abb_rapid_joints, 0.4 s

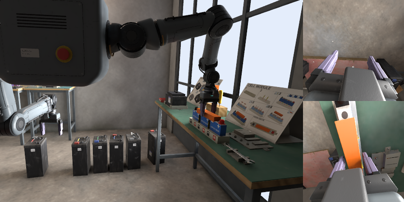R joints -11 109 -24 90 -54 19 86, 323 -663 924, 0 0 -100, 14 -99 0, 56. L joints 4 1 0 96 5 -100 -5, 454 259 751, 0 0 -100, 0 -100 0, 94. Torso joints 420. Base. Camera -648 -276 1175, 98 -7 -19, -6 -100 3
T_ROB_R: MoveAbsJ [-11.3,109.1,-24.2,90.0,-53.8,18.7,85.6], vmax, fine, tool0;
T_ROB_R: g_MoveTo 56.0;
T_ROB_L: MoveAbsJ [3.8,0.8,0.2,96.4,4.5,-100.2,-4.7], vmax, fine, tool0;
T_ROB_L: g_MoveTo 94.0;
Set_torso [420.3];
Set_base [0.0,0.0,0.0];

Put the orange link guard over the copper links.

T_ROB_R: MoveAbsJ [-1.1,115.5,-29.2,97.4,-56.7,21.6,89.1], vmax, fine, tool0;
T_ROB_R: g_MoveTo 94.0;
Set_base [0.2,0.0,0.0];
